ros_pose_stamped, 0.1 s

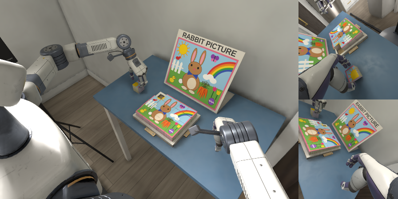R 501 -271 982, 0 1 -100, 87 50 1, 54, tips 15 13 124, 24 81 125, 7 82 125, -10 40 66, -22 39 59. L 584 243 915, 0 17 -98, 0 98 17, 54, tips 15 -12 124, 24 -82 126, 7 -82 125, -9 -40 66, -21 -39 60. Base. Camera 127 -376 1588, 44 52 -73, 69 -72 -10
right_pose: {position: {x: 0.5014, y: -0.2707, z: 0.9823}, orientation: {x: -0.500, y: -0.866, z: -0.004, w: 0.001}}
right_gripper: {position: 0.0538}
right_thumb: {thumb_x: 0.0148, thumb_y: 0.0127, thumb_z: 0.1244}
right_index: {index_x: 0.0236, index_y: 0.0813, index_z: 0.1253}
right_middle: {middle_x: 0.0067, middle_y: 0.0816, middle_z: 0.1252}
right_ring: {ring_x: -0.0097, ring_y: 0.0402, ring_z: 0.0657}
right_little: {little_x: -0.0217, little_y: 0.0393, little_z: 0.0593}
left_pose: {position: {x: 0.5838, y: 0.2434, z: 0.9147}, orientation: {x: -0.002, y: -0.996, z: -0.087, w: 0.000}}
left_gripper: {position: 0.0543}
left_thumb: {thumb_x: 0.0149, thumb_y: -0.0124, thumb_z: 0.1242}
left_index: {index_x: 0.0241, index_y: -0.0817, index_z: 0.1256}
left_middle: {middle_x: 0.0065, middle_y: -0.0817, middle_z: 0.1253}
left_ring: {ring_x: -0.0095, ring_y: -0.0398, ring_z: 0.0663}
left_little: {little_x: -0.0212, little_y: -0.0387, little_z: 0.0598}
base: {forward: 0.0000, left: 0.0000, turn_left: 0.000}

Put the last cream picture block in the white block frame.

right_pose: {position: {x: 0.5016, y: -0.2706, z: 0.9821}, orientation: {x: -0.500, y: -0.866, z: -0.004, w: 0.001}}
right_gripper: {position: 0.0542}
right_thumb: {thumb_x: 0.0148, thumb_y: 0.0128, thumb_z: 0.1244}
right_index: {index_x: 0.0236, index_y: 0.0819, index_z: 0.1253}
right_middle: {middle_x: 0.0067, middle_y: 0.0818, middle_z: 0.1252}
right_little: {little_x: -0.0216, little_y: 0.0393, little_z: 0.0594}
left_pose: {position: {x: 0.5841, y: 0.2436, z: 0.8996}, orientation: {x: -0.002, y: -0.996, z: -0.087, w: 0.000}}
left_thumb: {thumb_x: 0.0150, thumb_y: -0.0125, thumb_z: 0.1243}
left_middle: {middle_x: 0.0065, middle_y: -0.0815, middle_z: 0.1252}
left_ring: {ring_x: -0.0095, ring_y: -0.0398, ring_z: 0.0664}
left_little: {little_x: -0.0210, little_y: -0.0387, little_z: 0.0600}
